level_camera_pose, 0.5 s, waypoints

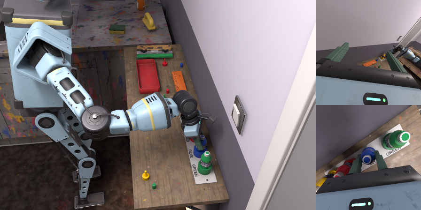R 168 925 794, 35 93 -9, -23 0 -97, 37. L -73 586 1530, 83 11 -55, -53 -13 -84, 110. Base. Camera 1898, 0 68 74, 100 0 0
R542731449535593491477500403037 L482646633583511445447487416110 B500500500

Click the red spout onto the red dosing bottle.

R540731449535593491477499403052
